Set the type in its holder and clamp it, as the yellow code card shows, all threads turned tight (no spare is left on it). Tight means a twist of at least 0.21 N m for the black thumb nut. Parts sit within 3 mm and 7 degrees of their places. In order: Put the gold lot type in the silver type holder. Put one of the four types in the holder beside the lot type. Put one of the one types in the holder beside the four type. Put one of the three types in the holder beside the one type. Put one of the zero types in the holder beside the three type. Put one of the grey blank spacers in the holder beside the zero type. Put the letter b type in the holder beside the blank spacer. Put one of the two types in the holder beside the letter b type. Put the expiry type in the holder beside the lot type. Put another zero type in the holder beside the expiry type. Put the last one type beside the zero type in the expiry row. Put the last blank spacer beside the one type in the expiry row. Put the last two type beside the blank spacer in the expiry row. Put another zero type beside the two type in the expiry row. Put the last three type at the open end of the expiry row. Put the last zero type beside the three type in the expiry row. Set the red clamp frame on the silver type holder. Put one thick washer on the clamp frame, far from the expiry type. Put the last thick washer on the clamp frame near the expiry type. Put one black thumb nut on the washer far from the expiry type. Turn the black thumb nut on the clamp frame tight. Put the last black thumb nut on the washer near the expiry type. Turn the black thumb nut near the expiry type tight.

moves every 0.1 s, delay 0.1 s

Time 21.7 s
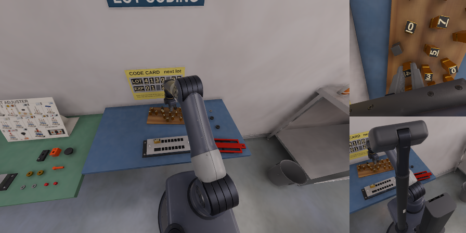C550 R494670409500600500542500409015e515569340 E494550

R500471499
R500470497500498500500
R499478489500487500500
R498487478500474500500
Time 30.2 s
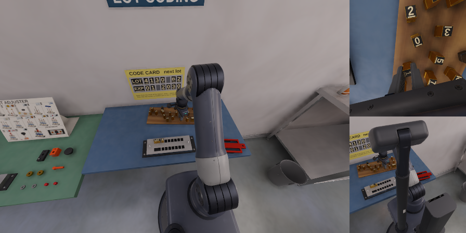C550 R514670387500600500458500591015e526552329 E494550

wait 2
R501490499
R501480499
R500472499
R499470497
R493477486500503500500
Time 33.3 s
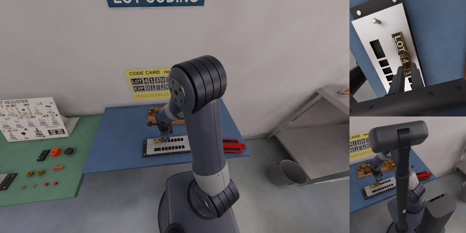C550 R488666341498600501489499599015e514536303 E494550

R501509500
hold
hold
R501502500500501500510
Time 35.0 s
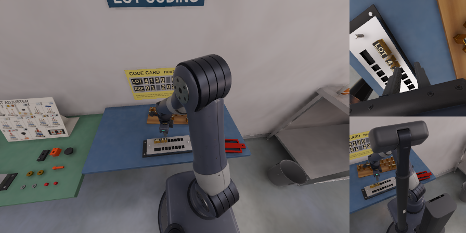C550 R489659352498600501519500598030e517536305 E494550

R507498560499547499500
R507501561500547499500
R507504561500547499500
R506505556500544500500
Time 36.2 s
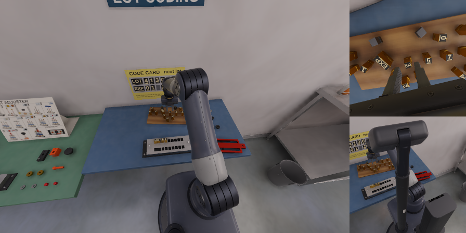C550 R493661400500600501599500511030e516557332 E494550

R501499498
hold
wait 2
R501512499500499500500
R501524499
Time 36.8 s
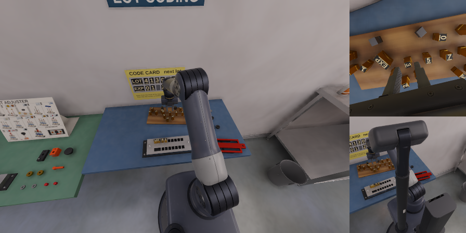C550 R493661400500600501599500511030e516557331 E494550

R501523499
R501514499
R501506498
R500502499
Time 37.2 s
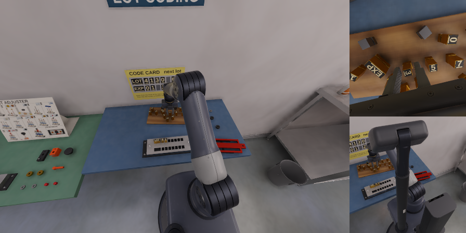C550 R493670399500600500599500512030e515561334 E494550

hold
hold
hold
R501499499500500500470
hold
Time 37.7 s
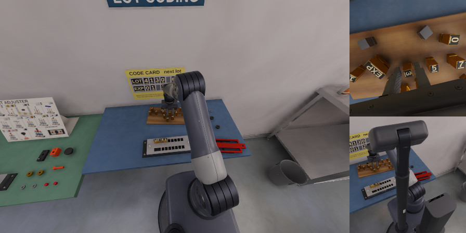C550 R493670399500600501599500512030e515562335 E494550

hold
hold
hold
hold
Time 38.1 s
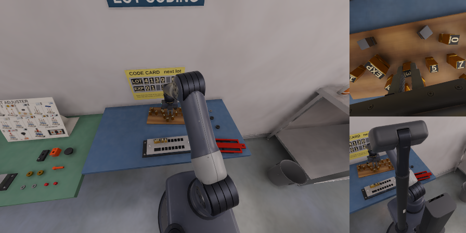C550 R493670399500600500599500512015e515562335 E494550

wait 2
R501489499
R501479499
R501472499500499500500
R501471496500497500500
R500476482500487500500
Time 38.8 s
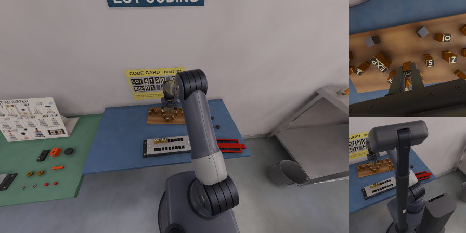C550 R493663399500600500599500512015e516558332 E494550

R500486466500475500500
R500490449500461500500
R500492437500452500500
R501494432500449500500
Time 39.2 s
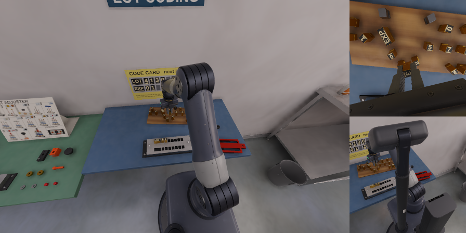C550 R493656386500600501588500547015e517548322 E494550

R501498432499448500500
R501502432499447500500
R500505436500450500500
R501504450500462500500
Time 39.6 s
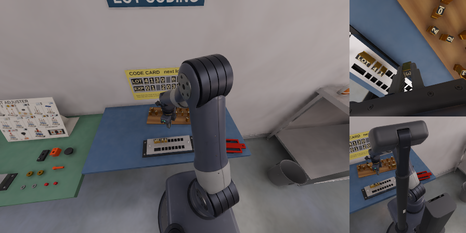C550 R493656357500600501530499595015e519536305 E494550

R501503466499474500500
R501502484499487500500
hold
hold
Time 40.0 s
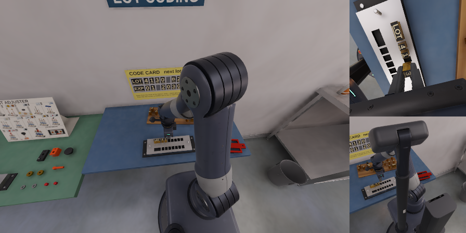C550 R493657341500600501489499599015e520532297 E494550

R501499500
R501501499
R500510499
R500519500
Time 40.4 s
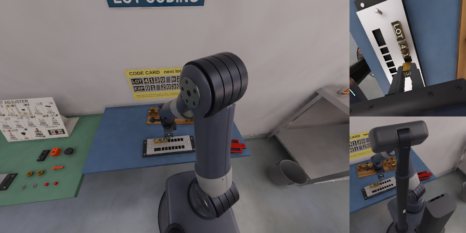C550 R494658341500600500489500599015e520532297 E494550

R501518500
R501513500
R501510499
R501508499
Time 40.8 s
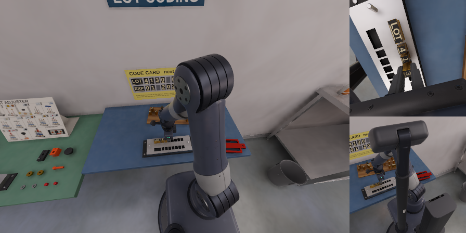C550 R493664341500600500489500599015e517535302 E494550

R501508500
R501508500
R501505500
hold
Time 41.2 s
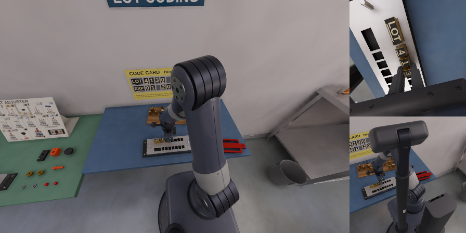C550 R493669341500600500489500599015e515537305 E494550

hold
R501500499500500500510
R501500499500500500509
hold
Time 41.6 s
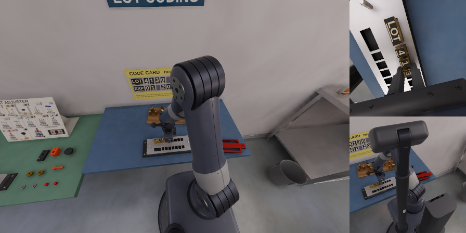C550 R493669341500600500489500599021e515537305 E494550

hold
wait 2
R500491500
R501482501500501500500
R501479504500503500500
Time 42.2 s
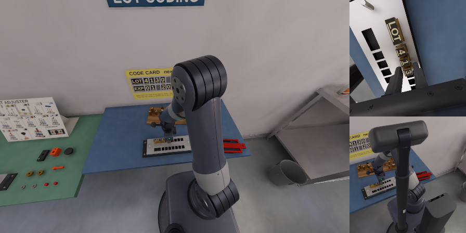C550 R493667341500600500489500599024e515537304 E494550

R502481510500507500506
R504485528500519500500
R506491546500532500500
R507496558500540500500
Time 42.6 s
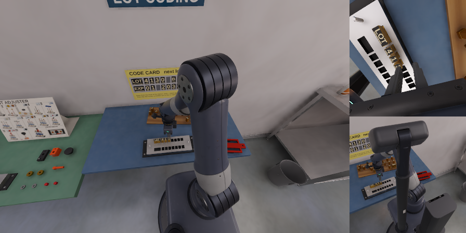C550 R494660348500600500503500600024e519535302 E494550

R508497563500543500500
R508501564500544500500
R508504560501542500500
R506505547501533500500
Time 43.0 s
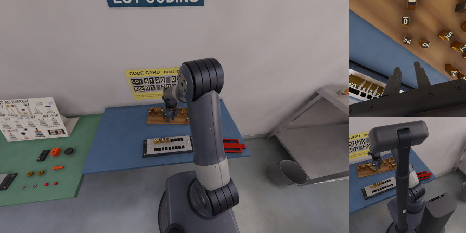C550 R497659377500600500568500574030e519543316 E494550

R505504531500521500500
R503502514500511500500
R501500504
hold
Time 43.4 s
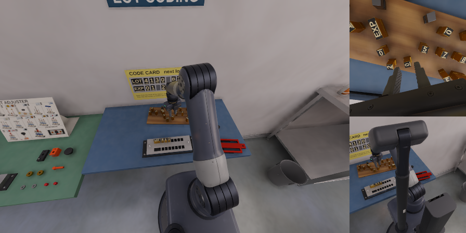C550 R499661389500600499586500552030e519550326 E494550

hold
R501512498501502500500
R501524499501503500500
R501523499500503500500
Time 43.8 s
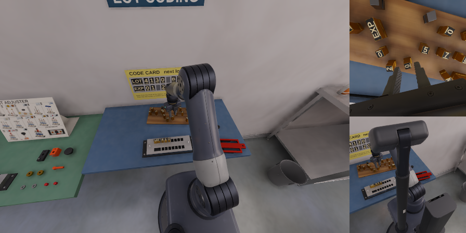C550 R499664389500600500587500550030e519551326 E494550

R501514499
R501507499
hold
hold
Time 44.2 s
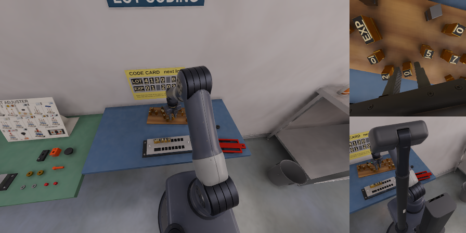C550 R499670389500600500587500548030e518555330 E494550

R501499499500500500470
hold
hold
hold
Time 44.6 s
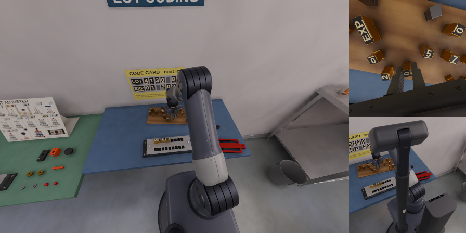C550 R499670389500600500587500548016e518555330 E494550

hold
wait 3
R500490499
R500479499
R500471499
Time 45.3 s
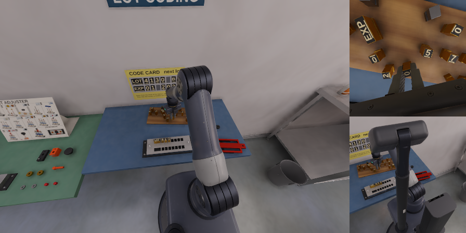C550 R499667389500600500587500548015e518554329 E494550

R501471497500502500500
R501478489500513500500
R501488478500525500500
R500493467500538500500
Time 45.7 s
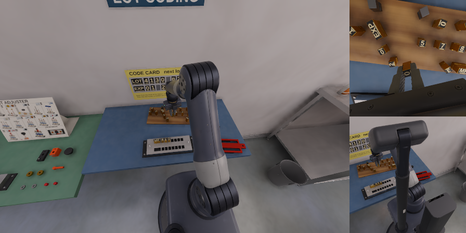C550 R499657386500600500593500536015e519548323 E494550

R500493460500548500500
R500494456499552500500
R501496455499553500500
R501499456500553500500
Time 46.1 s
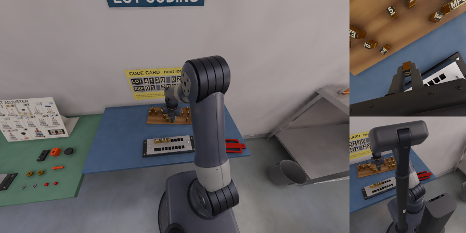C550 R499655369500600500594500467015e521540313 E494550

R500501456500552500500
R500502456499552500500
R501503459499550500500
R501503468499539500500
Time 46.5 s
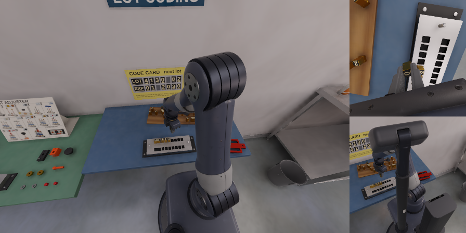C550 R499656350500600500543500410015e522534301 E494550

R501502479500526500500
R500501489500513500500
hold
hold
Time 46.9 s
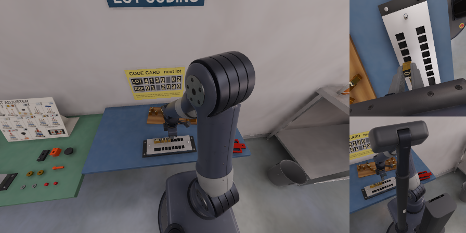C550 R499657342500600500512500401015e522532296 E494550

hold
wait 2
R501499501
hold
R501500500
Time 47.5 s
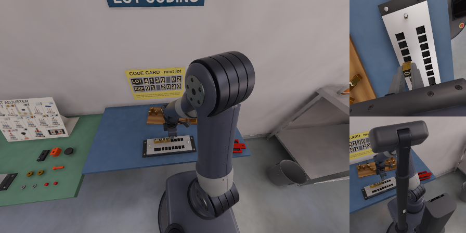C550 R499657342500600500512500401015e522532297 E494550

hold
hold
R501509499500501500500
R501519499
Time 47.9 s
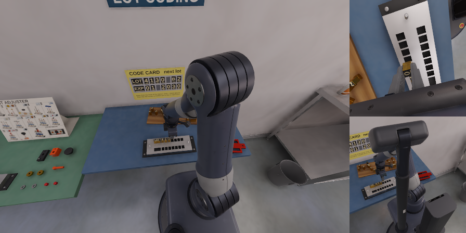C550 R499657342500600500512500401015e522532297 E494550

R501519499
R501513500
R501509500
R501508499
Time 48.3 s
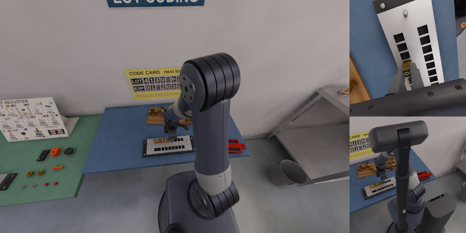C550 R499665342500600500511500401015e519535302 E494550

R501508499
R501509499
R501506500
hold
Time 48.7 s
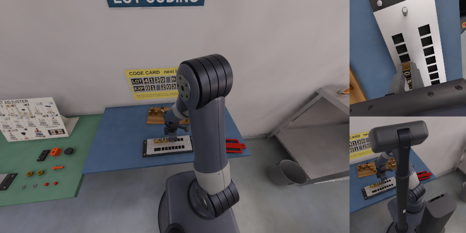C550 R499669342500600500511500401015e518537305 E494550

hold
R501501500500501500510
R501501500500501500509
hold
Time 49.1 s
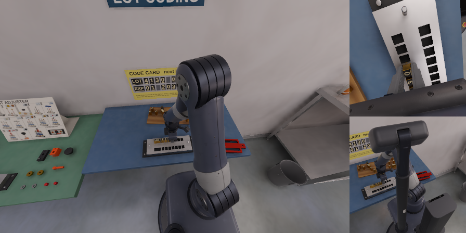C550 R499669342500600500511500401018e518537306 E494550

hold
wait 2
R500490500
R501482500500499500500
R501479504501496500500
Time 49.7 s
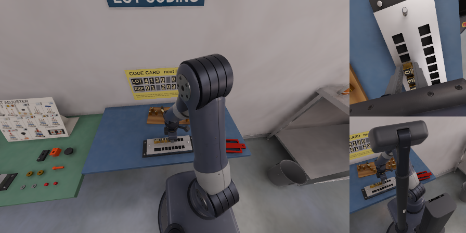C550 R499667342500600500510500401024e518536305 E494550

R502481511500491500506
R503487528500478500500
R504491545500464500500
R504494556500456500500
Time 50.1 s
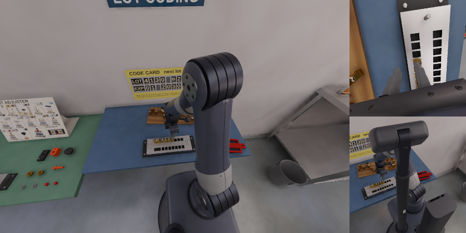C550 R499660351500600501534501406030e521534303 E494550

R505495561500452500500
R506497563500450500500
R506498562501450501500
R505500562501449501500
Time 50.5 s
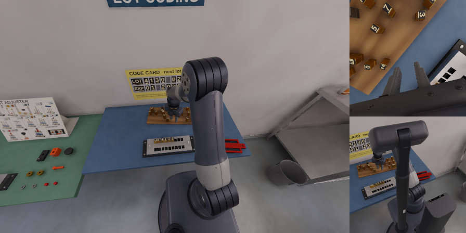C550 R501658377500600500588500452030e521542316 E494550

R505503562501449500500
R505505563501449500500
R505505559501453501500
R505504545501463501500
